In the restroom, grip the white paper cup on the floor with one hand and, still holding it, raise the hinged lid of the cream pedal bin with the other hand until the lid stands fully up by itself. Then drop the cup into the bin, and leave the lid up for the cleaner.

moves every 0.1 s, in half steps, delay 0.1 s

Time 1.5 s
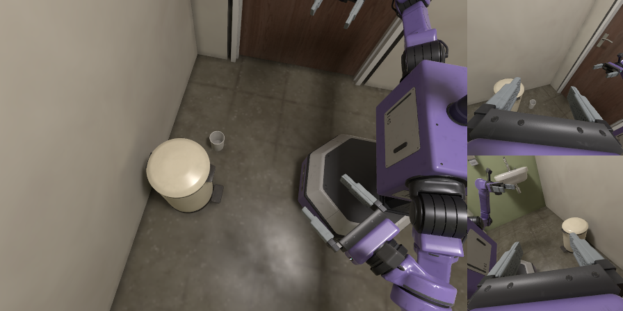C568 R573629408452538421416504554094e668654465 L550626280444519580578481559094e624681207

hold
R500502500 L500502500
R500510500e500510500 L500510500e500510500
R500522500e500522500 L500520500e500522500
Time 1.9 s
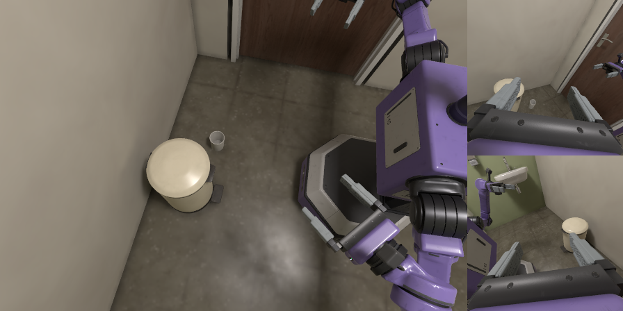C568 R573629408452538421416504554094e668654465 L550626280444519580578481559094e624681207

R500534500e500534500 L500534500e500534500
R500544500e500544500 L500546500e500546500
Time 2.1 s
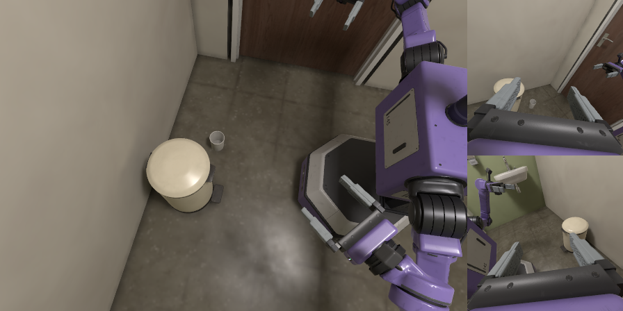C568 R573632408452538421416504554094e668657465 L550628280444519580578481559094e624683207

R500556500e502554500 L500558500e502556502
R500566500e502562500 L500566500e504564504
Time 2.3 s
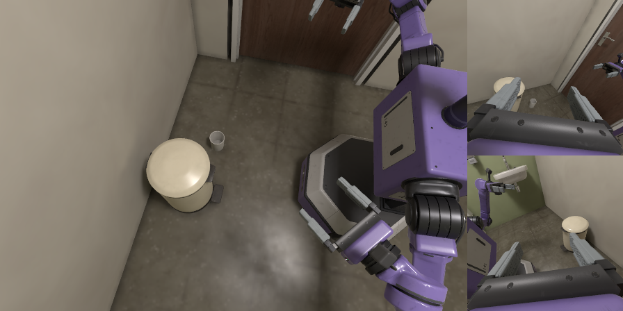C568 R573634408452538421416504554094e668659465 L550631280444519580578481559094e624685207

R500566500e504562500 L500566500e504564504
R500562500e502560500 L500562500e504560502
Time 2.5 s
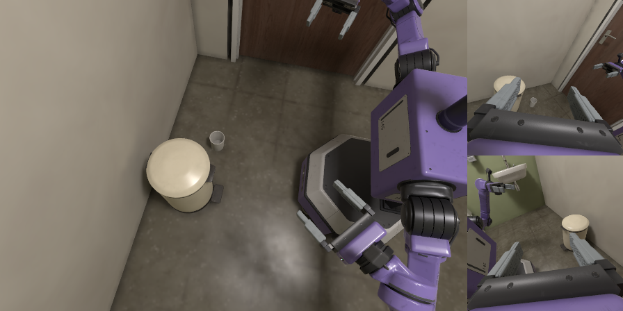C568 R573640408452538421416504554094e668663465 L550637280444519580578481559094e625690207

R500558500e500558500 L500558500e502558500
R500558500e500558500 L500558500e500556500
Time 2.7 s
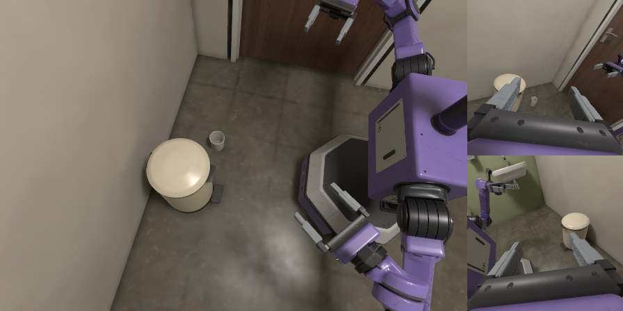C568 R573645408452538421416504554094e669668465 L550642280444519580578481559094e625695207

R500554500e500556500 L500554500e498556498
R500556500e500556500 L500556500e498556500
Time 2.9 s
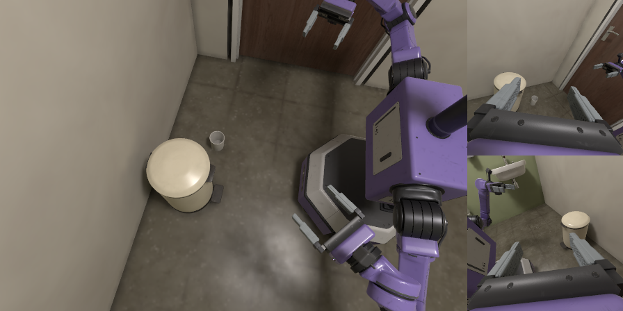C568 R573649408452538421416504554094e669673465 L550646280444519580578481559094e625700207

R500554500e500554500 L500554500e500554500
R500554500e500554500 L500554500e500554500
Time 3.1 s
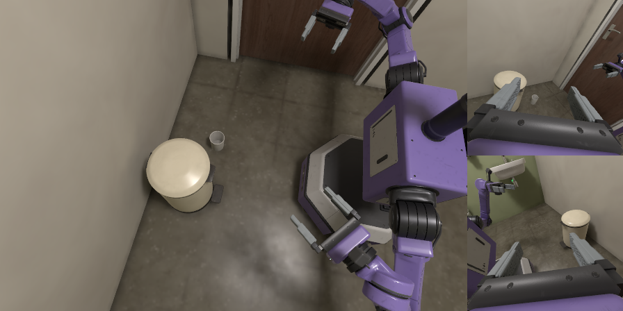C568 R573654408452538421416504554094e669677465 L550650280444519580578481559094e625704207

R500556500e500556500 L500556500e502556500
R500554500e500556500 L500554500e500554500
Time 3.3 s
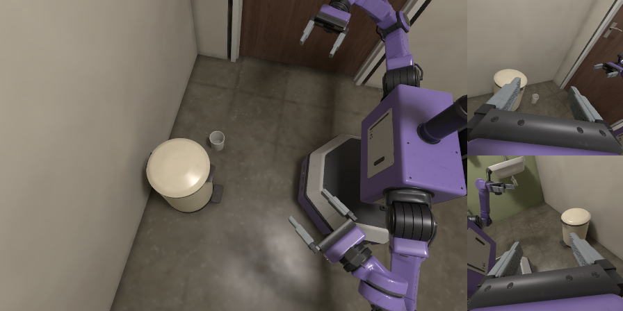C568 R573658408452538421416504554094e669681465 L550655280444519580578481559094e625708207

R500552500e500554500 L500552500e500554500
R500550500e500550500 L500550500e500550500
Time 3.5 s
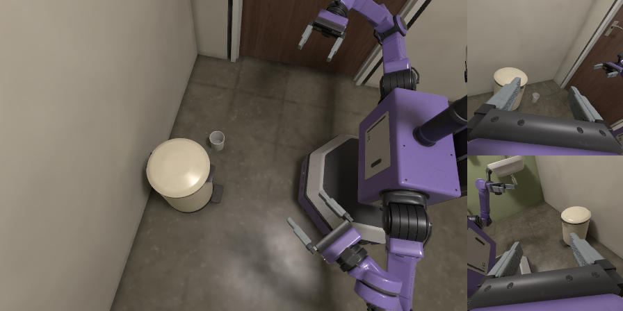C568 R573663408452538421416504554094e669688465 L550660280444519580578481559094e625715207

R500550500e500550500 L500550500e500550500
R500552500e500550500 L500552500e500552500
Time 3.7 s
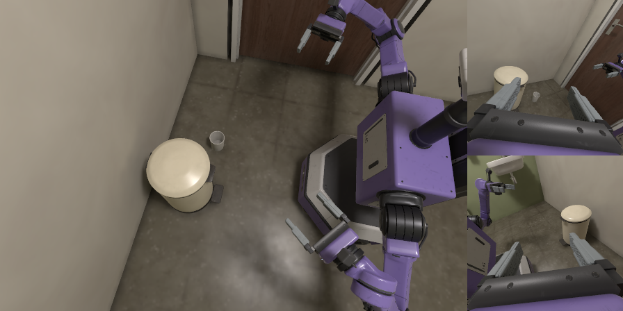C568 R573666408452538421416504554094e669690465 L550663280444519580578481559094e625717207

R500552500e500552500 L500552500e500552500
R500550500e500550500 L500550500e498550498
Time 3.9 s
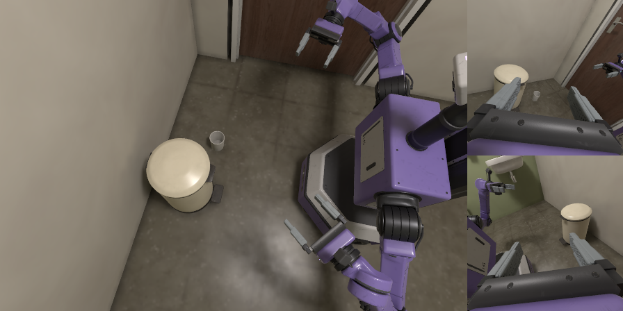C568 R573670408452538421416504554094e669694465 L550667280444519580578481559094e625721207

R500552500e500554500 L500554500e500554498
R500556500e500556500 L500556500e500556498
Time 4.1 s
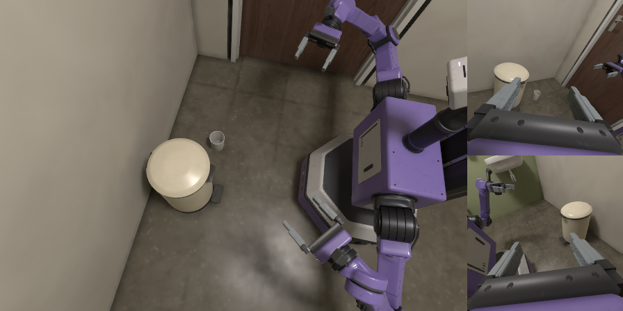C568 R573675408452538421416504554094e669700465 L550672280444519580578481559094e625727207

R500560500e500560500 L500558500e500560500
R500558500e500558500 L500556500e500556500
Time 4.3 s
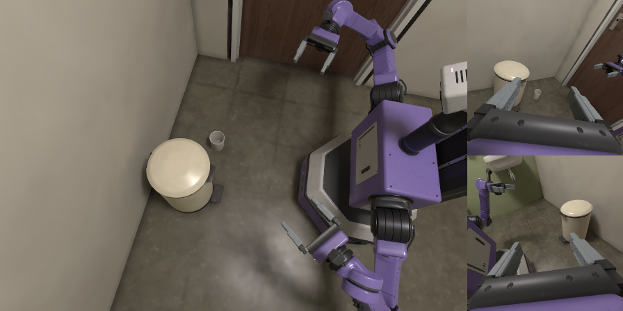C568 R573679408452538421416504554094e669702465 L550676280444519580578481559094e625729207

R500550500e498554500 L500550500e496552498
R500538500e496546500 L500540500e494542497
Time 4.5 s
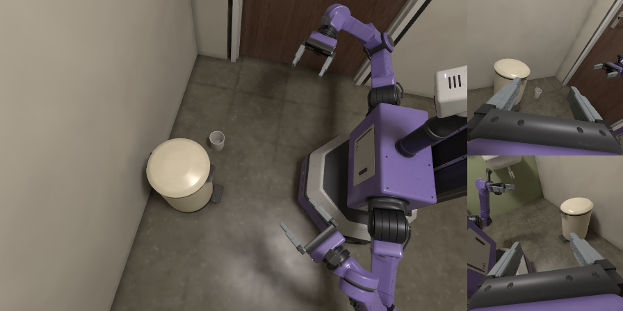C568 R573684408452538421416504554094e669707465 L550680280444519580578481559094e625734207

R500524500e496532500 L500526500e494530497
hold
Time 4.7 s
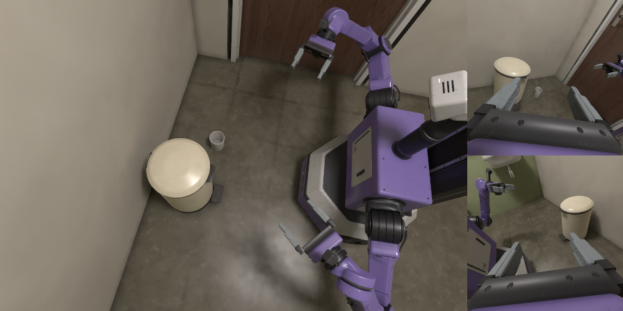C568 R573687408452538421416504554094e668711465 L550684280444519580578481559094e625738207

hold
hold
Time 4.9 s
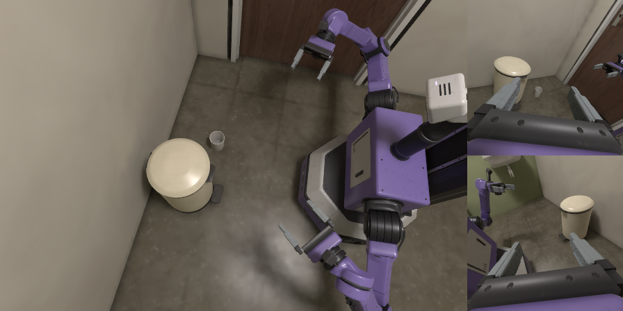C568 R573687408452538421416504554094e668713465 L550684280444519580578481559094e624739207

hold
R488522497502506498500 L488512505498496498500e506488495
R471544493503512494500 L473524513493492495500e509474487
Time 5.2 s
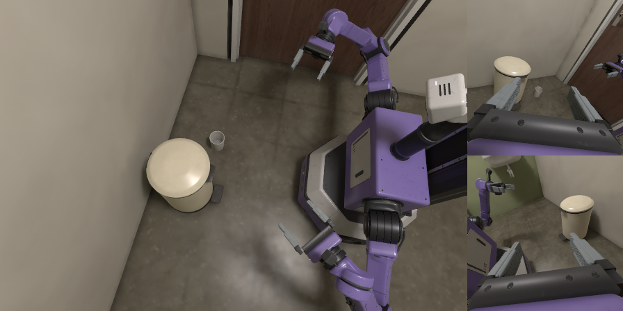C568 R573688408451538421416504554094e668713465 L550685280444519580578481559094e624740207

R449576489507522489500 L454542522489486491500e504460484
R432598486509530485500 L438556528487482487500e494450482
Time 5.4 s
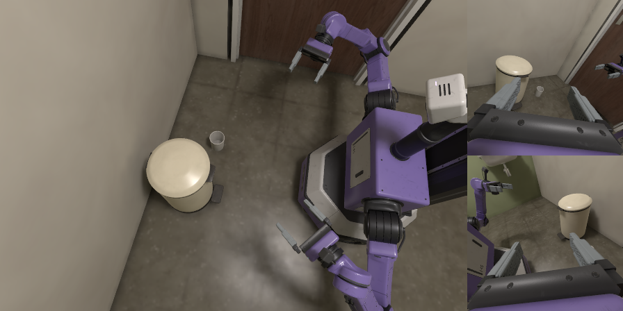C568 R571691407449540423418505557094e668713465 L547686281442521579577481562094e625738206

R420614485511536485500 L425568533485478485500
R414624484512538483500 L419576538483476486500
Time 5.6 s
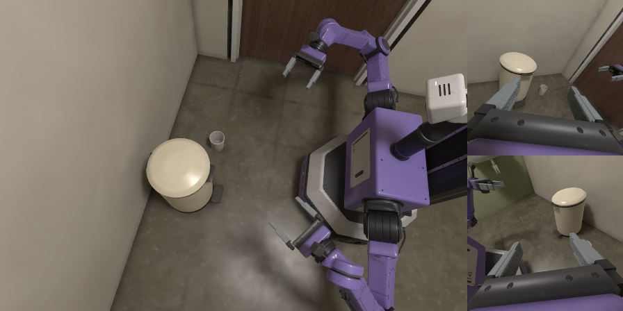C568 R563701406444545431425507565094e667712465 L541692284438528574572481567094e624732204

R414628484512540483500 L418582542480474484500
R414628484512540483500 L418584544478474484500
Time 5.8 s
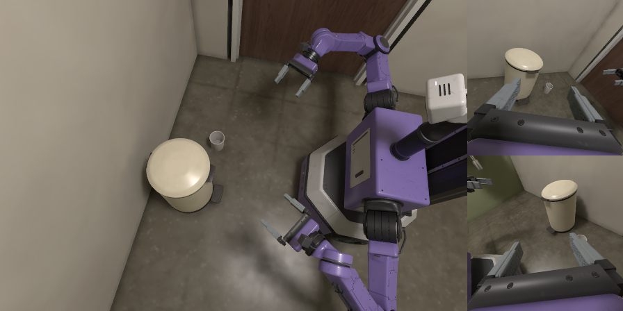C568 R556711405440550438432509573094e664710466 L534698287435534568566482573094e621726203

R414628484512540483500 L422586546478474484500
R414628484512540483500 L426588545478472484500
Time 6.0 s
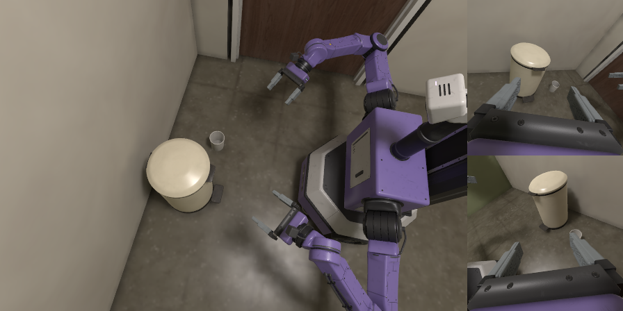C568 R549721404436555447441509580094e660706466 L528705291432541561560483578094e616719202

R414628484512540483500 L430592547478472482500
R414628486512540483500 L430592547478472482500
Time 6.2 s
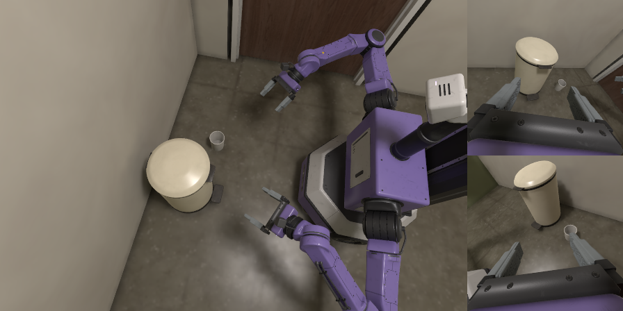C568 R543731402434560455451509586094e653701466 L522712295430548553554485583094e610712203

R414628488513540485500e379446475 L430592547478472484500
R414628488513540485500e368458464 L432592545478472484500
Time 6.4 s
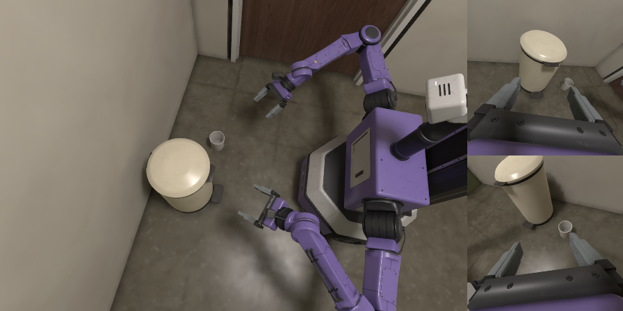C568 R537739402433564462458509590094e649699465 L518718298430553547548487587094e606708204

R414628488513542485500e359476453 L432592543478472484500
R414626486512542483500 L430590541480472484500
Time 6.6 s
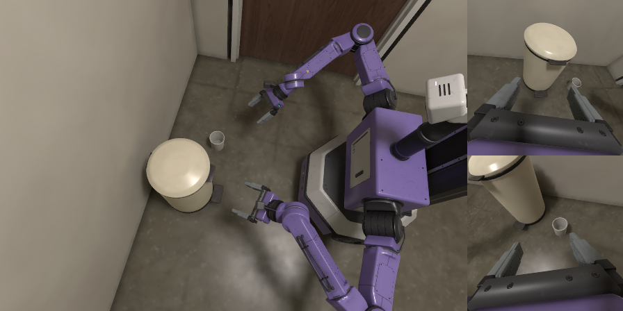C568 R529752401433569474471507595094e633694461 L511727302429560537539491591094e594696211

R414626488512542483500 L431586537480474484500
R414624488513540485500 L437578530483476486500
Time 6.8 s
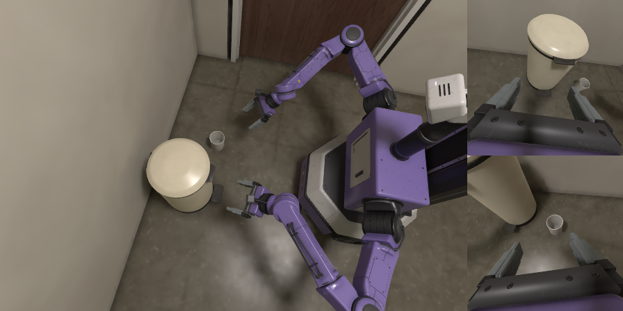C568 R522762400434574484482505598094e621693456 L505734305429565528532494594094e586690217

R414624488511536487500 L448562521485480489500
R416622488511532489500 L459548514489484491500
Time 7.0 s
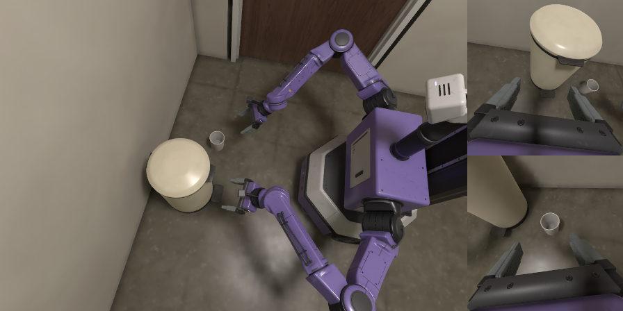C568 R517769399436576491490503599094e616694453 L502738307430568522528497596094e583688221

R417620490507522491500 L474528506
R421612489 L486514503
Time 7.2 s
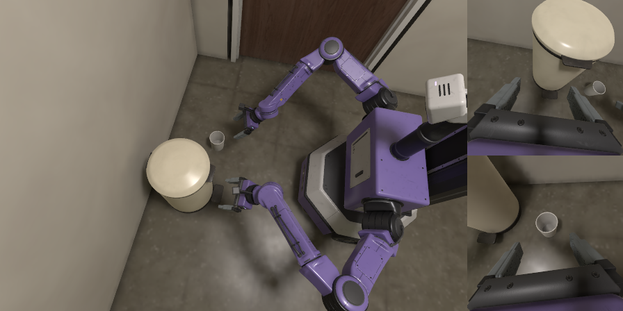C568 R511779398438579498499501600094e606697447 L499742308431570517524499597094e578687226

R431594492
R447572495
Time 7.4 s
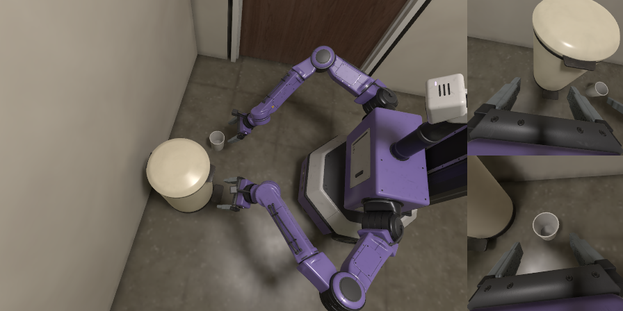C568 R503790398440580501502500600094e597705438 L498743308431571516523500597094e577686228

R466544497
hold
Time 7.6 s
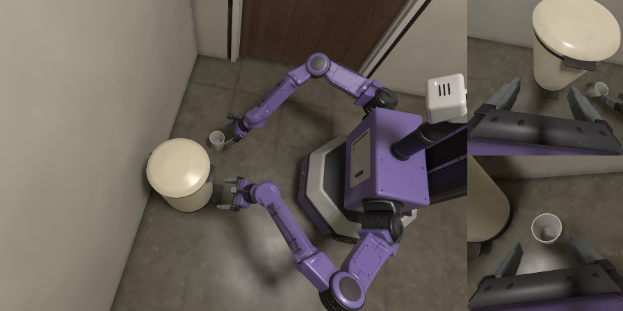C568 R500794397440580501502500600094e595707436 L498743308431571516522500597094e577686228

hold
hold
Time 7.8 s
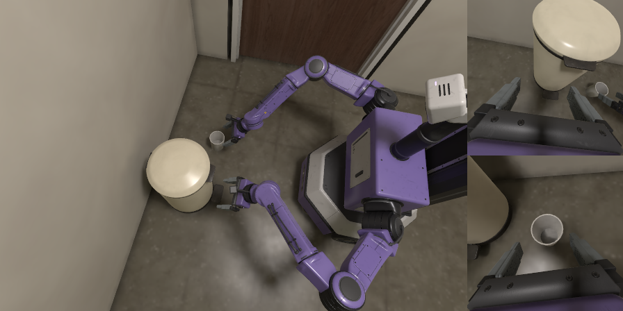C568 R499795397439580501502500600094e594709434 L498743308431571516523500597094e577686228

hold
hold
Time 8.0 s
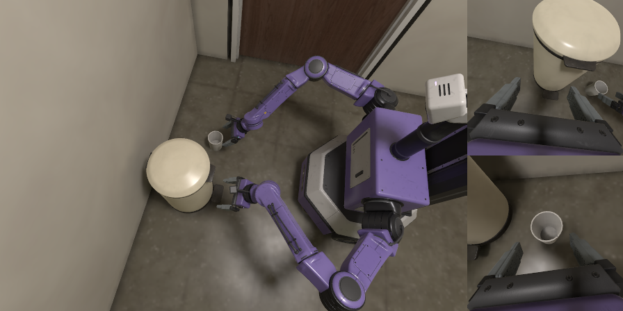C568 R499795397439579501502500600094e594709434 L498743308431571516523500597094e577686228

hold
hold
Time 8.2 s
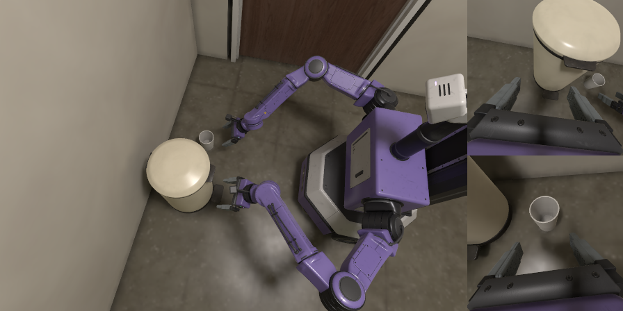C568 R499795397439579501502500600094e594709434 L498743308431571516523500597094e577686228

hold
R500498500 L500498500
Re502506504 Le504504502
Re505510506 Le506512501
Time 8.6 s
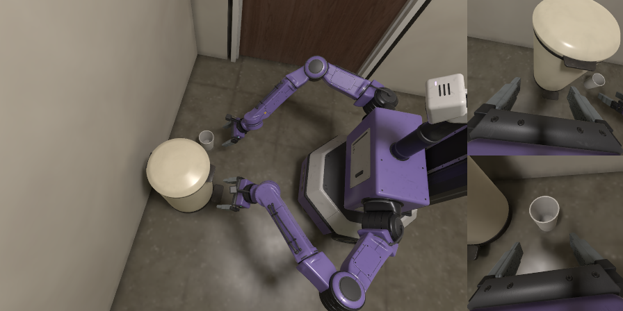C568 R499795397439579501502500600094e594709434 L498743308431571516523500597094e577686228

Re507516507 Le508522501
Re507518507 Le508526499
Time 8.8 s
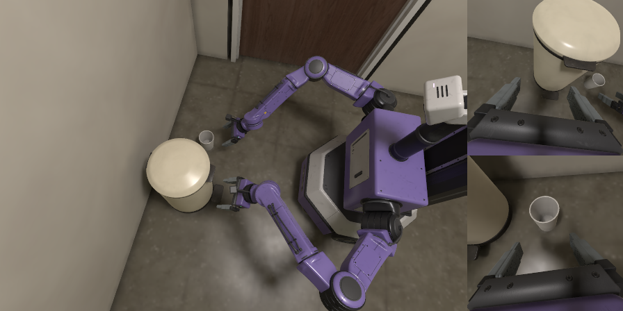C568 R499795397439579502502500600094e594711435 L498743308431571516522500597094e577688228

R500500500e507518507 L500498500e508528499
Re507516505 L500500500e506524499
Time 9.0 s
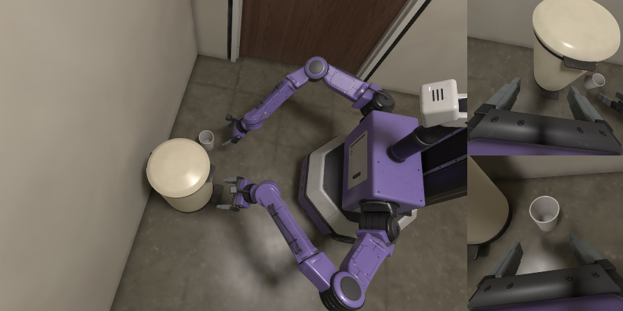C568 R499795397439579501502500600094e595712435 L498743308431571516522500597094e578690228

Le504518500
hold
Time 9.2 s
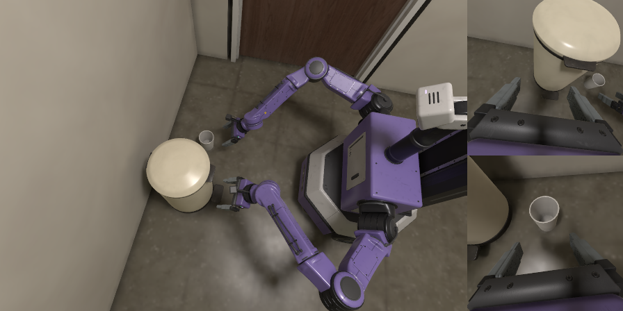C568 R499795397439579501502500600094e595713436 L497743308431571516523500597094e578691228

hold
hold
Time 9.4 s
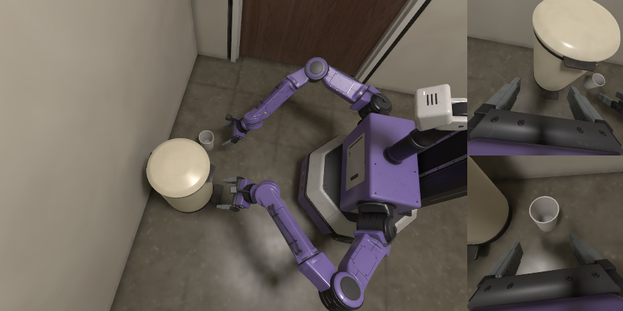C568 R499795397439579501502500600094e595713436 L497743308431571516522500597094e579692228

hold
R484504502501502506500
R466510505499502514500
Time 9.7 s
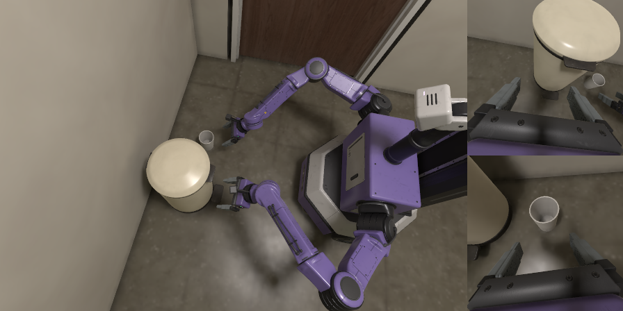C568 R498795397439579502502500600094e595714436 L497743308431571516522500597094e579692228

R442518507500502522500
R427524511500502526500
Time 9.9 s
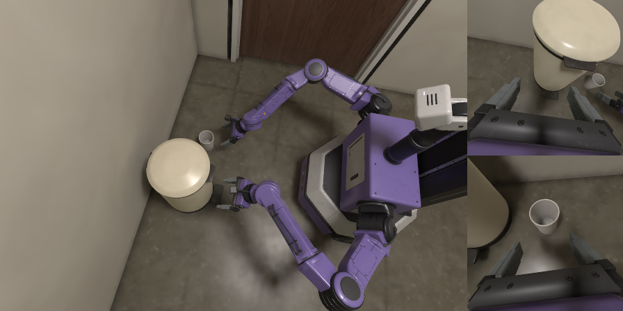C568 R494796398435576502503500600094e594716435 L498743308431571516522500597094e579692228

R418532508500500526500
R420540508500500520500
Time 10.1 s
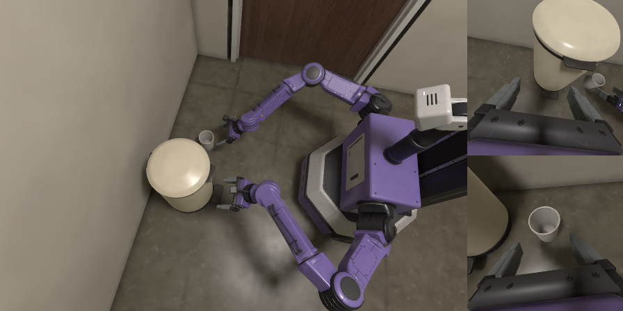C568 R488799399430571503503500600094e592721432 L498743308431571516522500597094e579692228

R428546505499500514500
R434548504
